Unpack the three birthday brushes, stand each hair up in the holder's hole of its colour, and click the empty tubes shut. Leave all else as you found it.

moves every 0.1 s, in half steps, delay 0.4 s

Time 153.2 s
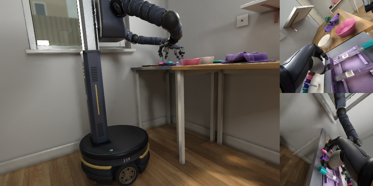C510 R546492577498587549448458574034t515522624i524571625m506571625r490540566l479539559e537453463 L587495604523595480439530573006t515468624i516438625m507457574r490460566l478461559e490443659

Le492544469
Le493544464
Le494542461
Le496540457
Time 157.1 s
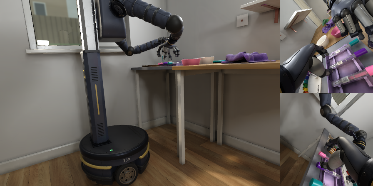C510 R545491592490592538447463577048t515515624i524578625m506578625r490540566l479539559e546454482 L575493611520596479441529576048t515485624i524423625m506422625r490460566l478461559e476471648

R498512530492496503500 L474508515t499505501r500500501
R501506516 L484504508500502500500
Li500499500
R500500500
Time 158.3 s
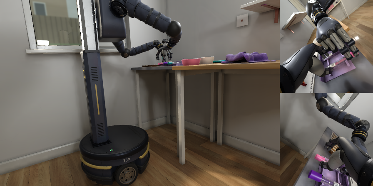C510 R544497607482595526446468578048t515515624i524578625m506578625r490540566l479539559e549456501 L562496619517596476445529578042t515482625i524425625m506425625r490460566l479461559e466475652

hold
hold
hold
R500508500t500505500i500495500m500495500 L500508500t500494500i500505500m500505500
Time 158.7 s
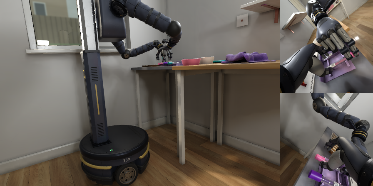C510 R544497607482595526446468578048t515515624i524578625m506578625r490540566l479539559e549456501 L562496619517596476445530578042t515482625i524425625m506425625r490460566l479461559e468478645

R500518500501500502500 L500518500
R500526500t500505500i500495500 L499528498500502500500t500494500m500505500
R500526500t500504500i500495500m500496500 L501528497t500495500i500505500m500505500
R500524500500502500500t500504500i500495500m500496500 L502524499t500495500m500505500
R499518498i500495500m500496500 L500518500t500495500i500505500m500505500
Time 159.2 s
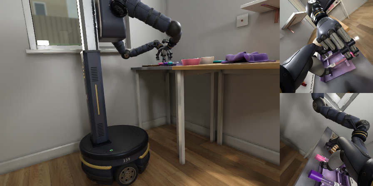C510 R544498607482595526446468578046t515516624i524578625m506577625r490540566l479539559e549456501 L562497619517596476445529578040t515481625i524425625m506426625r490460566l479461559e468478645

R499510498t500504500i500495500m500496500 L498510501t500495500i500505500m500505500
Rt500504500i500495500m500496500 Lt500495500i500505500m500505500
Rt500504500i500495500m500496500 L500500500t500495500i500505500m500505500
R500500500t500504500i500495500m500496500 Lt500495500i500505500m500505500
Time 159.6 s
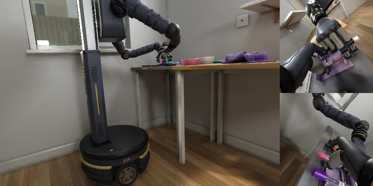C510 R544502607481595527446467578035t515521624i524571625m506572625r490540566l479539559e547459502 L562502619517596476446529579028t515474625i524431625m506432625r490460566l479461559e467479644

Rt500504500i500495500m500496500 Lt500497500i500505500m500505500
Rt500504500i500495500m500496500 Lt500500499i500505500m500500499
Rt500504500i499495500m500496500 Lt501490497i499503499m500504498r500500499
Rt500499500i499499500m500496500 Lt502476491i498509496m500510495r500500497l500500498
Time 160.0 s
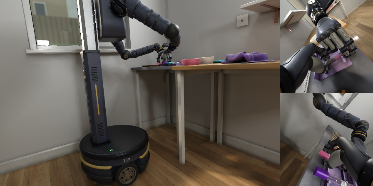C510 R544504607481595527447467578024t515526624i524564625m506566625r490540566l479539559e547459502 L562504619517596476446529579014t515468625i524438625m506439625r490460566l479461559e467479644

Rm501495500 Lt504464483i497515493m499516492l500500497
Rt500508498i499494498m500498499 Lt505462481i497517492m499517491r500500497l501500497
Rt502524493i498487496m500492496r500500498l500500498 Lt505464482r500500497l501499497
Rt504536485i497482493m499487492r500500497 Lm498518491r500500497
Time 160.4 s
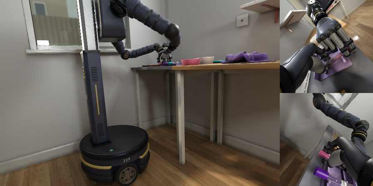C510 R544504607481595527447467578017t515529625i524560626m506562625r490540566l479539559e547459502 L562504619517596476446529579012t515468625i524441626m506441625r490460566l479461559e467479644

R495500496t505538482i496480491m499484491l501500497 Lr500500497l500500498
R487500492i496479491m499483491r500500497 Lr500500497l500500498
R476500485r500500497l501501498e500498478 L501498502
R469500482i500478491m498484492l500500498e500498474 L505498504m504516491r500499497l500499498
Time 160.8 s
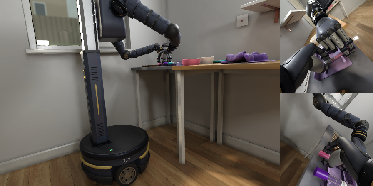C510 R544504607481595527446467578015t515530624i524559626m506560625r490540566l479539559e547459502 L562504619517596476446529579008t515464624i523442625m509441625r490460563l479461556e467479644

R466500481t509537483r500500497l500500498e498500475
R478500485
R490500492i503477490m500486493r500501497l500501498 Lt503464481m499516492r499499499l500499499
hold
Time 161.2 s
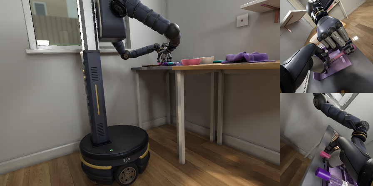C510 R543504605482595527447468578012t512531624i519558626m508559624r490540562l479540556e547459500 L561504619516596476446529579008t516465624i522442625m501442625r490460559l479460553e467479644

R497500499t504537482r500501498l500501498
Ri498479490r500501498l500501498 Lt502464481r500499499l500499499
Rt504535485i497482492 Lt502467484i498514494m495515492
R495500496t504528489i498486494m497488494r499501499 L495500496t501473488i499511496m495512494r500498499
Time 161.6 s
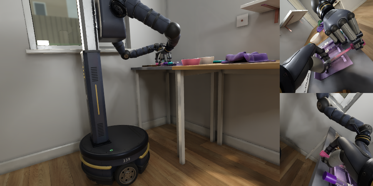C510 R538504602481595527447467578012t516531624i518559626m506557624r490540559l479540554e546459496 L562504619517596476446529579008t516465624i523442625m509443624r490459557l479459552e467479644

R490500492t505524491i498488495m497490495r499501499 L491500494t501477491i499509497m496510495
R487500492t505521493i499489496m498492496r499502499 L487500492t501480493i499507498m498509496
R488500493t505519494i498490497m499493497 L487500492t501483494i499507498m499508497
R492500496t504517495i498491497r500501500 Lt501484495i499506498m499507497
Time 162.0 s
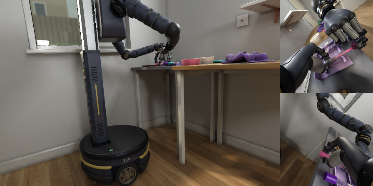C510 R538504602481595527447467578012t513531624i524558626m508559625r490541557l478541551e546459496 L562504619517596476446529579007t516465624i523442625m510442625r490458556l478458551e467479644

Rt503516495i498491497m499494497 L497500499t501485495
Rt502515496i499491497 Lt501486495i499505498m500506497
Ri499492497m500495498 Lt500487495
R499500498t502514496 Lt500490497i499504499m500504498
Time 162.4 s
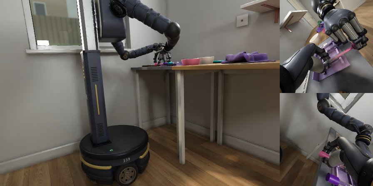C510 R535504601481595527447467578013t514531624i524558626m506560625r490543556l478542551e546460494 L560504618517596476446529579009t515465624i524441625m506441625r490457556l478458551e465480644

R494500494 Lt500497499i500502499m500502499
R488498489i498493498 Lt500501500i500499500m499500500
R480494480502498499500 Lt500502500i500498500m500498500
R474486472 Lt500503500i500496500m500497500
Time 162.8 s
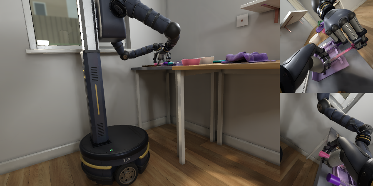C510 R535504600481595527447467578014t515530625i525558626m506560625r490543556l478542551e546460493 L560504618517596476446529579009t515465624i524441625m506441625r490457556l478458551e465481644

R479474464 Lt500504500i500496500m500495500
R489466457 L499496498t500508500i500492500m500491500r500502504l500502503
R500464450 L499488498m500493500r500501503l501503505
R510466443e499468448 L495478496r500502507l501502506
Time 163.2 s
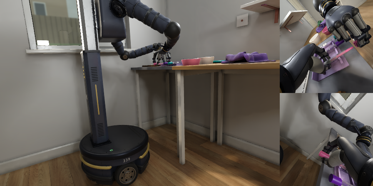C510 R533504598481594527446467578014t515530624i524559626m506560625r490543556l478542551e545459491 L560504618517596476446529579013t515467625i524440625m506440625r490457556l478458551e465481644

R517472439 L489472491500500507500r500501504
R523476437 L479470483498502516500r500500504l500500504
R526478437t503513496 L469474475498504526500r500500502l500500502
R525480440 L460478469498506533500r500500502l500500502
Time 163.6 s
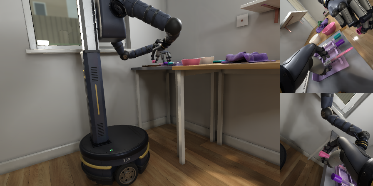C510 R530497589482594527446467577014t515530624i524559626m506560625r490543556l478542551e545456481 L559503617517596476446529579027t515474625i524432625m506432625r490458558l478460553e465481644

R518484455 L458482465498506537500r500500502
R512490471 L458482465498506537500r500500502
R506494487 L468486473498504530500r500501501e517496489
L479490483499502520500r500501501
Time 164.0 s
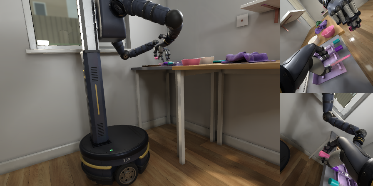C510 R535492576482594527446467577014t515530624i524559626m506560625r490543556l478542551e543450469 L555497614506597475444524579030t515476624i524431625m506431625r490459564l478461558e466479645

R500500500 L489496491499502510500
hold
hold
hold
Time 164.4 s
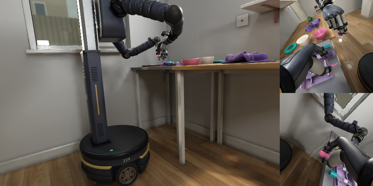C510 R537489569482594528446467577014t516530624i524559626m506560625r490543556l478542551e541447463 L546494608483595474443512581030t515476624i524431625m506431625r490459566l478460559e470477645

Lt501501500i500498501
Lt500508501i498489502m500509494
Lt500521502i496476502m499522477
Lt500531500i494470499m500523462
Lt500528497i494475496m500514462
Lm501504472
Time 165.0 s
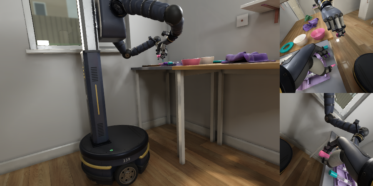C510 R537489568481594527446467577014t516530624i524559626m506560625r490543556l478542551e541447463 L544493606477594474443509582030t515476624i524430625m506431625r490460566l478460559e470477644

Lt500508498i497495498m501501487
Lm500501494
Lm500501498
hold
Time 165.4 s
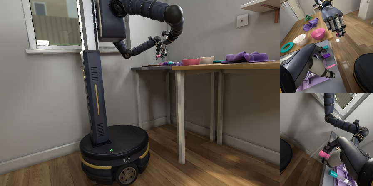C510 R537489568481594527446467577014t516530624i524559626m506560625r490543556l478542551e541447463 L544493606477594474443509582062t515504625i518399626m505455589r490460566l478460559e470477644

hold
L496502498500498500500t500494501i500507501
L495506496500496500500t500488501i500512501
L491514494500494500500t500486501i500512501
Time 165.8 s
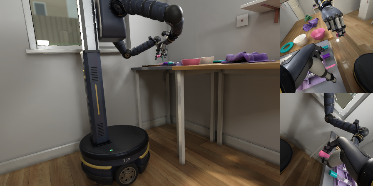C510 R537489568481594527446467577014t516530624i524559626m506560625r490543556l478542551e541447463 L544493606477594474443509582072t515512623i515395624m506456575r490460566l478460559e470477644

Rt501513497i499491497m500496498 L488518493499494498500t500487500i500508499
L490520492497494499500t500487500i500509499
L494520494500496500500t500487500i500511500
L496524498t500487500i500513500
L497524499500498500500t500489500i500512500
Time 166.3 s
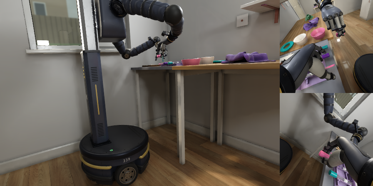C510 R537489568481594527446467577014t516530624i524559626m506560625r490543556l478542551e541447463 L543494605477594473441509580055t515502624i515407626m506457575r490460566l478460559e468479644

L500524500t500491500i500512500
L500522500t500492500i500511500
L500516500t500493500i500505500
L500510500t500497500i500504500
